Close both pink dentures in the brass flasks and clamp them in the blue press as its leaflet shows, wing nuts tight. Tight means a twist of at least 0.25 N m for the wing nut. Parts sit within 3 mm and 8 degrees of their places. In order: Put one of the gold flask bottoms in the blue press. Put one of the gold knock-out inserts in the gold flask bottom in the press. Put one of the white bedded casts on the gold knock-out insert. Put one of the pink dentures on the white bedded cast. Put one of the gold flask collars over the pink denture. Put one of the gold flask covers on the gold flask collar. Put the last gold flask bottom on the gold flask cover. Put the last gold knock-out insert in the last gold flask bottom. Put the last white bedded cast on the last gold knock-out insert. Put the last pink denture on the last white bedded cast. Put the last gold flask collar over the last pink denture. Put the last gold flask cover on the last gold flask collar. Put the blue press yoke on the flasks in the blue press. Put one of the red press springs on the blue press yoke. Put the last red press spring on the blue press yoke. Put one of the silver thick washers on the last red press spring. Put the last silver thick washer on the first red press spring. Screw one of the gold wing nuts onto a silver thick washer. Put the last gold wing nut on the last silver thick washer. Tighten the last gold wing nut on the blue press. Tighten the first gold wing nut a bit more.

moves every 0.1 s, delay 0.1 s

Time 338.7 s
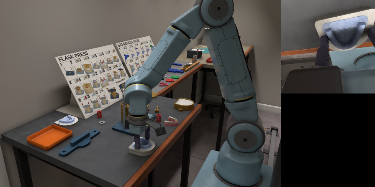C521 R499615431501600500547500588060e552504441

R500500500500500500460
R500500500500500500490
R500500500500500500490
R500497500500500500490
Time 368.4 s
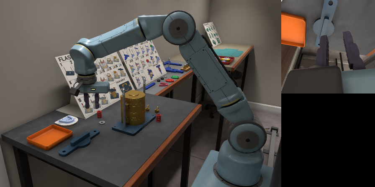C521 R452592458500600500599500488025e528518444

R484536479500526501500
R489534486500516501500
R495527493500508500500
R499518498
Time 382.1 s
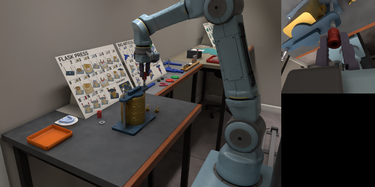C521 R504573501499600499578501563020e563502450

R500505500
R500505500
R500505500
R500505500
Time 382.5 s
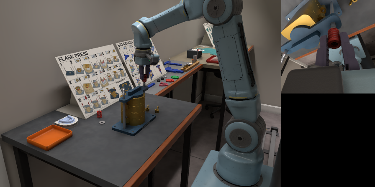C521 R504575501499600499578501562020e563502450

R500505500
R500506500
R500506500
R500505500
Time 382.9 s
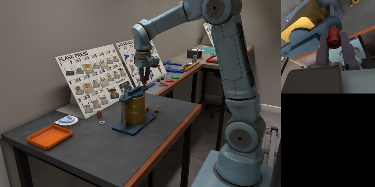C521 R504578501499600499578501563020e562502450

R500505500
R500505500
R500505500
R501506500
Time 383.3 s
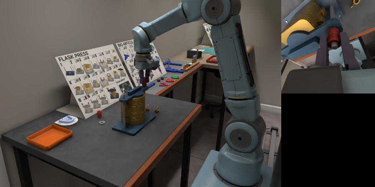C521 R504580501499600500578501562020e562503451

R500506500
R500504500
R500500500
hold
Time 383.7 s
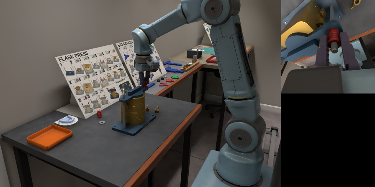C521 R504582501499600500578501562020e561503451

hold
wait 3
R500500500500500500510
R500500500500500500508
hold
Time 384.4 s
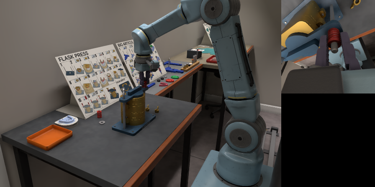C521 R504582501499600500578501562024e561503451

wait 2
R499500499
R498497499
R499490499
R499483500
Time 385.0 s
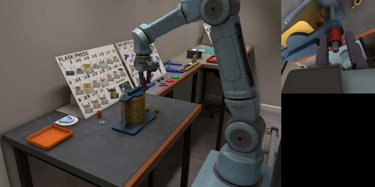C521 R504581501499600499578501562028e561503451

R496478502
R490479504
R477490505500499500500
R462503506500498500500
